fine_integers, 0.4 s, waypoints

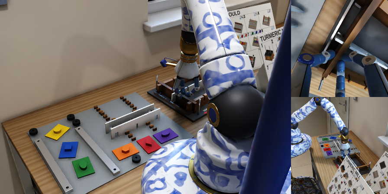R 415 -332 61, 5 1 -100, -11 -99 -2, 15, tips 0 -19 146, 9 9 143, -10 9 143. Base. Camera -131 470 662, 57 -62 -54, -73 -68 1
41462,-33206,6127,-31229,1698,-699,1475,0,-1934,14557,928,943,14307,-996,920,14302,0,0,0

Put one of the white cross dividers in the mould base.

42546,-30038,10928,-31292,-1375,-595,2450,0,-2041,14641,1699,1044,14694,-1771,1021,14690,-1,-1,-1
